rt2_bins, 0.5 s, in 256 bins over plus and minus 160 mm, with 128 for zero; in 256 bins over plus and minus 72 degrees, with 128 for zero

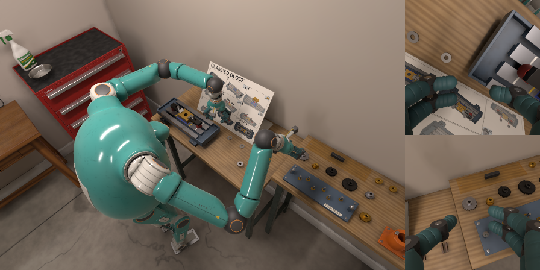R 564 -391 230, 69 -6 -72, -9 -100 0, 41, tips 0 -30 145, 12 29 146, -12 29 147. L 461 3 129, -1 2 -100, -65 76 2, 38, tips 0 29 131, 12 -26 130, -12 -26 130. Base. Camera 5 -710 1066, 28 56 -78, 82 -56 -11

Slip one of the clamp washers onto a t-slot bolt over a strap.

0 128 128 128 128 128 128 170 128 128 128 128 128 128 128 128 128 156 52 98 127 128 92 182 128 125 124 128 125 129 128 125 129 128 128 128
